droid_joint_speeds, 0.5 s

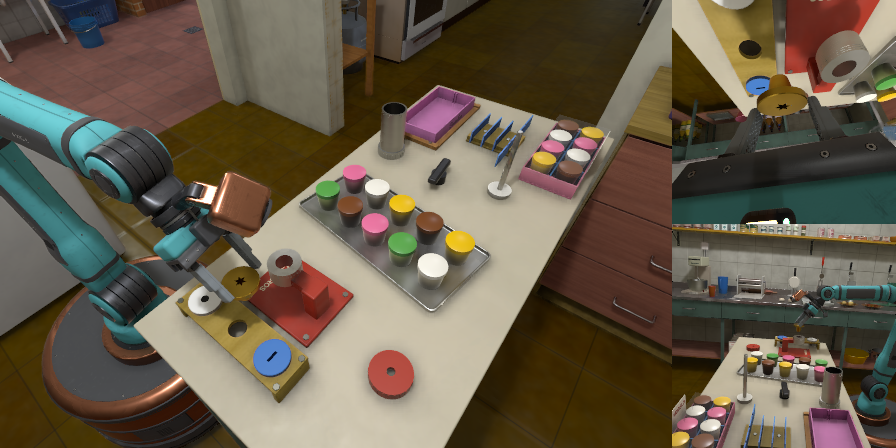R joints 4 -19 111 0 50 -1, 598 -41 152, 61 -4 -79, 7 100 0, 60. Base. Camera 898 -290 642, -31 61 -73, 91 41 -4

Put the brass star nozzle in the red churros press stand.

[-0.27, 0.06, -0.04, -0.07, -0.02, 0.09, 0.50, 0.000, 0.000, 0.000]
